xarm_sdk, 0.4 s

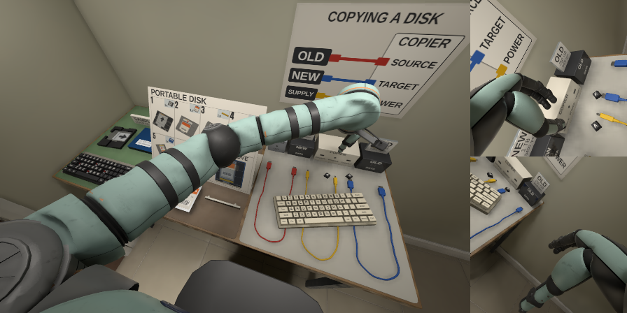R 300 -479 172, 0 0 -100, 100 0 0, 81, tips 13 -10 103, 18 89 104, 3 90 105. L 568 -165 159, 0 1 -100, -86 51 1, 26, tips 13 -20 104, 20 -59 106, 5 -59 105. Base. Head 19 43. Camera 144 24 547, 59 23 -78, 31 -95 -5
right.set_servo_cartesian([299.5, -479.0, 171.6, -179.9, -0.1, 90.0])
right.set_gripper_position(850)
right.move_thumb(12.6, -10.4, 103.3)
right.move_index(17.8, 89.0, 104.3)
right.move_middle(3.4, 89.6, 105.3)
left.set_servo_cartesian([567.7, -165.1, 158.8, 179.6, 0.2, -120.9])
left.set_gripper_position(277)
left.move_thumb(12.8, -20.0, 104.4)
left.move_index(20.4, -59.0, 105.6)
left.move_middle(5.4, -58.8, 105.3)
base.move(0.0, 0.0, 0.0)
head.move(18.5, 43.2)

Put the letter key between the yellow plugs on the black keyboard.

right.set_servo_cartesian([299.3, -479.7, 171.2, -180.0, -0.2, 90.0])
right.move_thumb(12.6, -10.3, 103.3)
left.set_servo_cartesian([567.6, -165.5, 60.3, 179.9, 0.1, -120.9])
left.set_gripper_position(273)
left.move_thumb(12.8, -20.5, 104.1)
left.move_index(20.7, -58.2, 105.4)
left.move_middle(5.4, -58.5, 105.1)
base.move(0.1, 0.0, 0.0)
